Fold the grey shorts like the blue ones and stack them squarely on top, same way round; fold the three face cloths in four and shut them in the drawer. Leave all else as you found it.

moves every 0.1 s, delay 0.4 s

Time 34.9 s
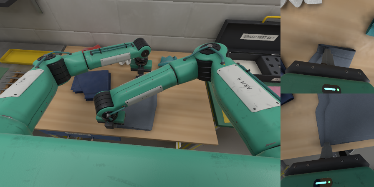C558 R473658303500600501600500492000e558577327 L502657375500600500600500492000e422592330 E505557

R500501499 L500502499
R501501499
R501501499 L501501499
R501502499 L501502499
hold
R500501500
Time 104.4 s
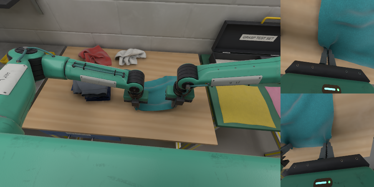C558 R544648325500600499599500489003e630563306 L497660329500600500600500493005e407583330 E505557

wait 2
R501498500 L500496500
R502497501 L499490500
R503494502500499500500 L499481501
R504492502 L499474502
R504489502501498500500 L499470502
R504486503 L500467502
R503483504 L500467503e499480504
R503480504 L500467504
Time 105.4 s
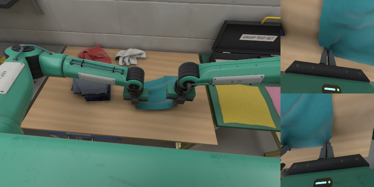C558 R545646325500600499599500490003e631562305 L497654330500600500600500493005e406582330 E505557

R502475503 L500467504
R502471503e502482499 L500467504e500493501
R502468503500499499500 L500467504e501481503
R502466504 L500468504e500478503
R502465503 L500466504e500479502
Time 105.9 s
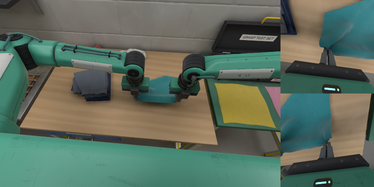C558 R547638328499600500600501491003e633558303 L497638332500600500600500492005e405572331 E505557

R502464502 L500467502
R501466499 L500467500
R499501499 L499500499
hold
hold
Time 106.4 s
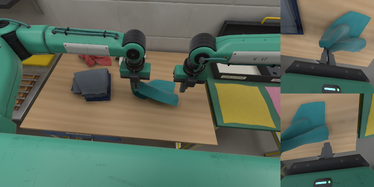C558 R548620330500600500600500492000e634548302 L497620334500600500600500492005e405563332 E505557

L500499500
hold
R500499498
hold
hold
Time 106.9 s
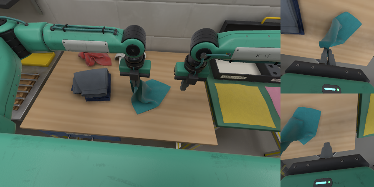C558 R548619330500600500600500492000e635547301 L497619334500600500600500492005e405562332 E505557

hold
hold
hold
hold
R499499499500500500514 L499499500
R496500498500502500506 L497499502499502499500
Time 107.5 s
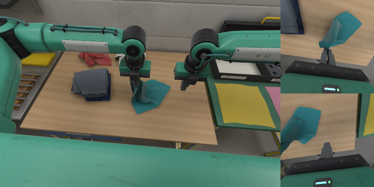C558 R548619330500600500600500492000e635547301 L497619334500600500600500492005e405562332 E505557

R492501497500504500500 L494499505498505498500
R487502496500506500496 L490500509497508497500
R483504495500508500512 L487501512496510496500
R481505494500510500500 L485502513495512495500
R480506494500511500506e484501514 L485502514494513495500
R479507495501511500500 L486502514494513495500
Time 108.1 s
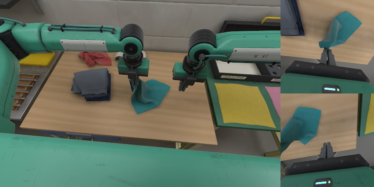C558 R546619330500600500599500488002e634547302 L495619336502600498599498488005e403562332 E505557

R479508495501511500506 L487503514494513495500
R479509495500511500500 L488503512494513494500
R479509496500511500507 L489503512494514494500
R479509496500511500500 L490503512495514495500
R479510497500511501500 L491503511495513495500
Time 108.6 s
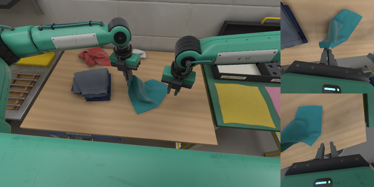C558 R536623327500600501595500469026e626548309 L488620344509599486593487467005e394565327 E505557

R479511497500512501500 L492503510495510495500
R479511498500514500504 L493504510496508495500
R479512498500515500500 L493504510497507496500
R478514498500515500500 L494505509496507496500e501503500
R478515498500515501500 L495506509496506495500
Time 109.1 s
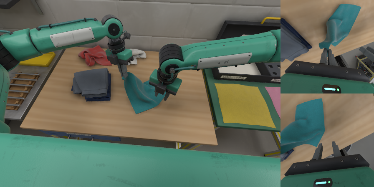C558 R525629326500600500587500450033e616552316 L483623350514595473581473448005e391569325 E505557

R479516498500516501504 L495506509497506495500
R479516498501515500500 L495506508497507495500
R479517499501515500500e476511508 L496506507497507495500
R480517499500514500500e480513506 L497507506497506495500
R482516500500513500503e482513505 L498506506497505496500
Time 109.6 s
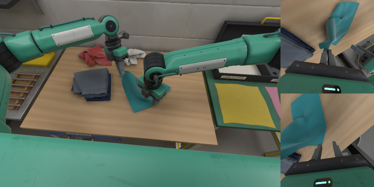C558 R513636325500600500570500428041e604559322 L479626356519592464571462441005e391571325 E505557

R486512500500510501500e485511503 L500504504497504497500
R490508499500507501500e491510501 L501503502498503498500
R495503499 L501500501
R499501498501501500500
hold
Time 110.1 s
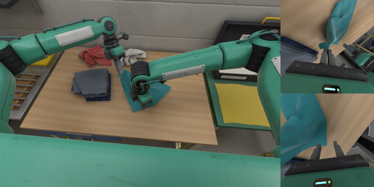C558 R502645325501600500549500413044e593565325 L477629360522588457561453436005e393574325 E505557

hold
hold
hold
R501499499
R502499500 L501498499
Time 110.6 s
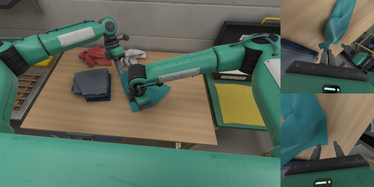C558 R500648325500600501545500411044e590568326 L477631361522587456559452436005e394576325 E505557

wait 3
R498501500500501500500
R495503503500502500500
R493505506500503500500
R491507507500503500500
R491509507500504501500
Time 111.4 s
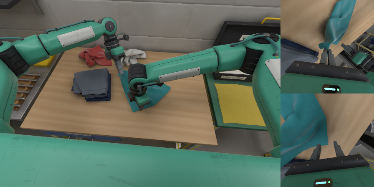C558 R501648325500600501545500411044e590568326 L477630361522587456559452436005e394576325 E505557

R492511505500504501500
R496512504500503500500
R499513501500502500500
R500513500
R500513499
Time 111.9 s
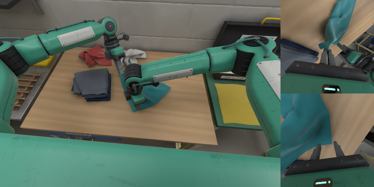C558 R496652329500600500539500408044e586571326 L477630361522587456559452436005e394576325 E505557

R500510499
R501507499
R501503499
R501501499500501500500
hold
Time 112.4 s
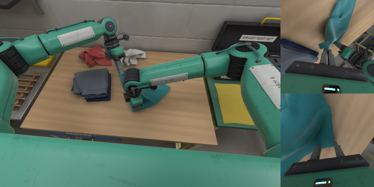C558 R495659330500600500537500407044e584575326 L477630361522587456559452436005e394576325 E505557

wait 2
R500500499
R500501499
R501502499
R501502499
R501503499
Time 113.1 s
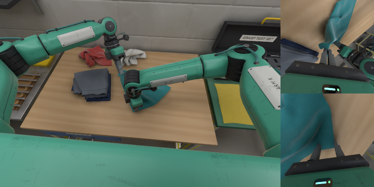C558 R495661330500600500536500407044e584577326 L477630361522587456559452436005e394576325 E505557

R501503499
R501503499
hold
hold
R501502499500500500492 L501499499
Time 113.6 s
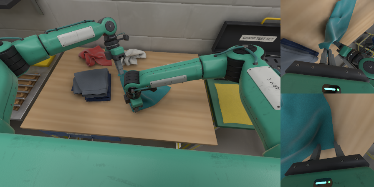C558 R495662330500600500536500407044e583578326 L477630361522587456559452436005e394576325 E505557

R501502500
R500502501500500500495 L501499499
R500502501
R500502501499500500494
R500502502
R500502502500500500494
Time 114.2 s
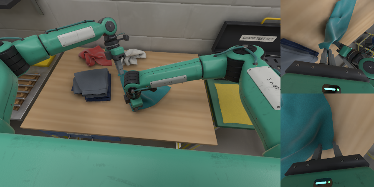C558 R495662330500600500536500407036e583578326 L477630361522587456559452436005e394576325 E505557

R500502502
R500502502500500500495
R500502502
R500502501500500500494
R500502502
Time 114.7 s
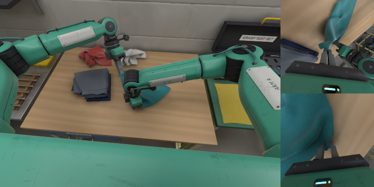C558 R495662331500600500537500407021e583578326 L477630361522587456559452436005e394576326 E505557

R500503502500500500496
R500502502
R500502502
R499502502
R499502502
